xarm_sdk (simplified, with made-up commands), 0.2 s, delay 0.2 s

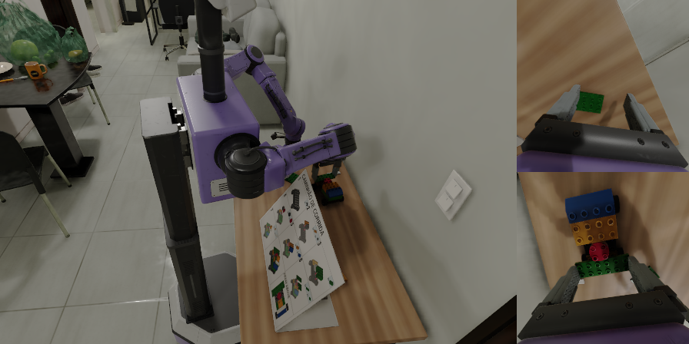R 514 64 78, 0 0 -100, -100 0 0, 88. L 411 202 46, 0 0 -100, 83 56 0, 80. Base. Camera -88 -759 934, 25 71 -66, 95 -31 3
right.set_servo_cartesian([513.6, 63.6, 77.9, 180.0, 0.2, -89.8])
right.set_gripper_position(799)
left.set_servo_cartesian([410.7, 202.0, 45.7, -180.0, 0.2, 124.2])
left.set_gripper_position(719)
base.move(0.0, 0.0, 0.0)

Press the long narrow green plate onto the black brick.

right.set_servo_cartesian([514.8, 63.7, 77.7, 180.0, 0.2, -89.8])
right.set_gripper_position(678)
left.set_servo_cartesian([411.5, 202.1, 45.2, -179.9, 0.2, 124.2])
